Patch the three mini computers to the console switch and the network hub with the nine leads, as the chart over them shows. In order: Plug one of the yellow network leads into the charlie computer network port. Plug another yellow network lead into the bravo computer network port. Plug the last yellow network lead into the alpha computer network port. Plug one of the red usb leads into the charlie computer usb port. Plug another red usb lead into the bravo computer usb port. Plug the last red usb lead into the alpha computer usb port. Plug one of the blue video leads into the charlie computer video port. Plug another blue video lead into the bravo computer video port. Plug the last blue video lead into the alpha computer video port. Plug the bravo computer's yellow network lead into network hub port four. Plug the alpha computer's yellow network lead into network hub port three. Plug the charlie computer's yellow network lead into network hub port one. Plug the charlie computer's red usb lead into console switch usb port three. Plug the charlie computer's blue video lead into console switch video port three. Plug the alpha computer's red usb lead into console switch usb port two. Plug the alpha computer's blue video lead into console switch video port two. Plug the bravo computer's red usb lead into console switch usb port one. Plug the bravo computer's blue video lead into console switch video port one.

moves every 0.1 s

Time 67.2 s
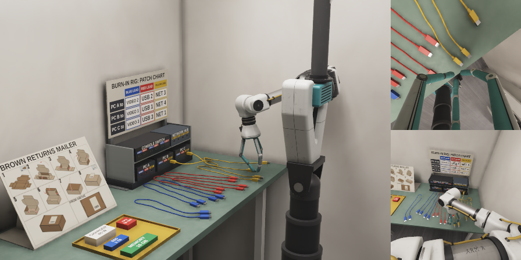C514 R567678775517598494598483487016t500489700i517510700m489507699e641581793

R499501503e501497500
R497504507e498496501
R494510513e497500501
R493515516e494502502
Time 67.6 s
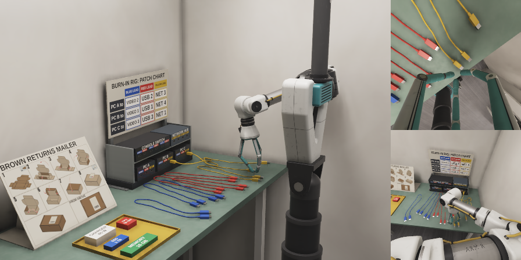C514 R565680778517598494598483487016t500489700i517510700m489507699e640580794

R494520515e493504502
R496522511e494507501
R497521505e494506501
R499519501
